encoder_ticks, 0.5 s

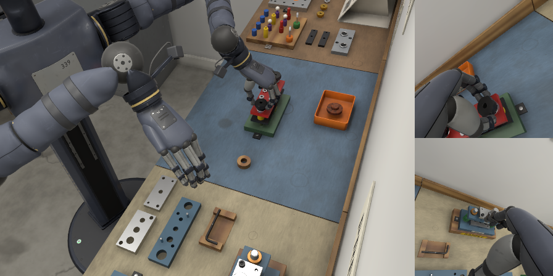R joints 103 10 -76 85 -115 97 -110, 573 37 312, 0 0 -100, 100 0 0, 96, tips 15 -12 123, 21 106 124, 4 106 125, -13 107 122, -28 104 102. L joints 113 90 -118 129 52 -73 72, 442 414 113, -1 0 -100, -89 -46 1, 30, tips 16 -24 124, 24 -69 125, 6 -69 125, -10 -41 59, -21 -40 53. Torso joints 714. Camera 1002 -218 915, -54 40 -74, 68 73 -10
3216,2162,1188,3014,741,3150,800,96,15,-12,123,21,106,124,4,106,125,-13,107,122,-28,104,102,3333,3074,703,3510,2637,1221,2872,30,16,-24,124,24,-69,125,6,-69,125,-10,-41,59,-21,-40,53,714

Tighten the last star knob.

3218,2162,1189,3013,742,3151,799,96,15,-12,123,21,106,124,4,106,125,-13,107,122,-28,104,102,3346,3146,715,3472,2767,1384,2498,15,14,-36,121,23,-64,124,6,-61,124,-11,-42,56,-21,-41,51,712
